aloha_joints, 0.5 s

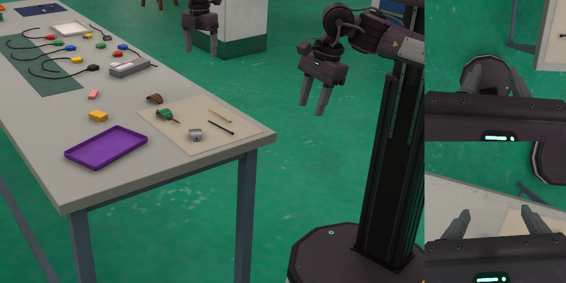R joints 17 112 -76 100 -31 16 78, 195 -595 123, 0 5 -100, -18 98 5, 87. L joints 3 5 -53 112 1 -99 41, 335 -72 148, 18 -9 -98, -22 -97 6, 47. Torso joints 850. Camera 1278 529 655, -62 -61 -49, -71 71 1
[0.051, 0.079, -0.933, 1.951, 0.015, -1.734, 0.712, 0.43, 0.303, 1.956, -1.323, 1.742, -0.541, 0.273, 1.363, 0.79, 0.850]

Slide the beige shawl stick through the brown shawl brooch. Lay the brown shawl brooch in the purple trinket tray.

[0.193, 0.334, -1.274, 2.010, -0.013, -1.426, 0.840, 0.22, 0.255, 1.935, -1.289, 1.656, -0.530, 0.400, 1.100, 0.48, 0.850]
